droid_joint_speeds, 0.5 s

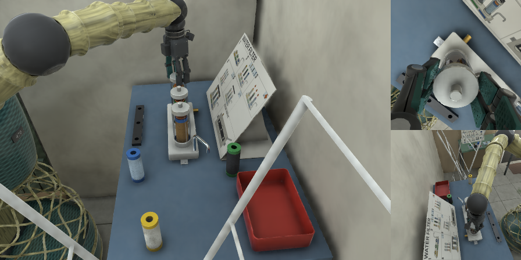R joints 124 0 69 80 -52 -79 33, 702 251 182, 0 0 -100, 61 -80 0, 56. Torso joints 439. Camera 870 -714 721, -9 77 -63, 100 9 -3

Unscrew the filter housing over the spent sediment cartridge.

[-0.20, 0.06, 0.27, 0.00, -0.27, -0.19, -1.92, 0.62, 0.000]
